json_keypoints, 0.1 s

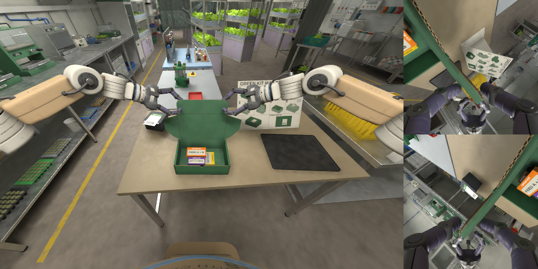R 598 -99 293, 40 77 -50, -79 1 -62, 25, tips 0 -21 146, 0 21 146. L 598 95 292, 39 -77 -51, 79 -1 62, 25, tips 0 21 146, 0 -21 146. Base. Head 0 44. Camera 104 0 597, 72 0 -70, 0 -100 0
{"right": {"points": [549.7, -191.1, 353.2, 615.5, -99.2, 307.0, 579.7, -98.9, 278.9], "thumb": [0.0, -21.3, 146.3], "index": [0.0, 20.8, 146.3]}, "left": {"points": [551.0, 187.1, 352.5, 615.7, 94.6, 305.8, 580.0, 94.9, 277.8], "thumb": [0.0, 21.4, 146.3], "index": [0.0, -20.5, 146.4]}, "base": [0.0, 0.0, 0.000], "head": [0.001, 0.769]}

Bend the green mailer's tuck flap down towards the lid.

{"right": {"points": [549.7, -191.3, 353.3, 615.0, -99.3, 306.7, 580.2, -99.1, 279.3], "thumb": [0.0, -18.3, 146.3], "index": [0.0, 18.9, 146.4]}, "left": {"points": [551.1, 187.3, 352.6, 615.4, 94.8, 305.6, 580.5, 95.1, 278.2], "thumb": [0.0, 18.5, 146.3], "index": [0.0, -18.7, 146.4]}, "head": [-0.002, 0.768]}
